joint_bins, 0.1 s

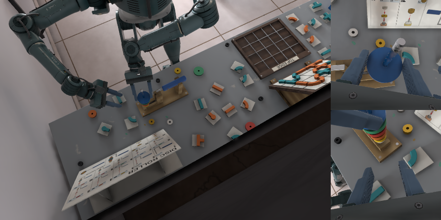R joints 103 63 -112 97 -46 52 -63, 495 -216 110, 15 68 -71, 98 -22 -1, 42. L joints 106 -5 -108 91 -120 76 104, 510 -104 129, 70 -1 -71, -1 -100 1, 56. Torso joints 296. Base. Camera 897 -70 981, -34 5 -94, 21 98 -2

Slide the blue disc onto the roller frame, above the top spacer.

128 128 128 129 128 128 129 98 128 127 128 127 128 129 129 155 128 128 128 128
